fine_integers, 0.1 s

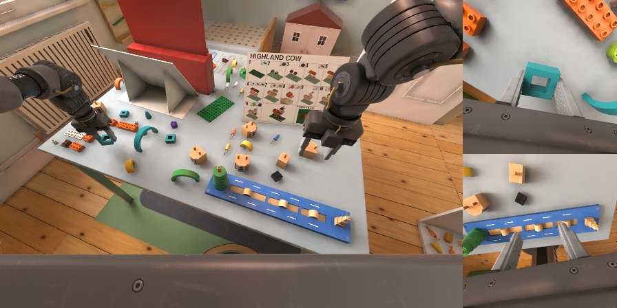R 401 -228 232, 0 0 -100, -26 -97 0, 58. L 598 525 54, 1 0 -100, 14 -99 0, 45. Base. Head 0 55. Camera 123 1 621, 57 0 -82, 0 -100 0
40131,-22814,23178,-31114,4069,25,5756,59773,52547,5353,-31330,-2271,-156,4496,0,0,0,-8,9602

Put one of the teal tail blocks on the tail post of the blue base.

40075,-22853,23198,-31106,4068,12,5756,59693,52554,11430,-31327,-2268,-92,3553,-1,-1,0,-18,9600
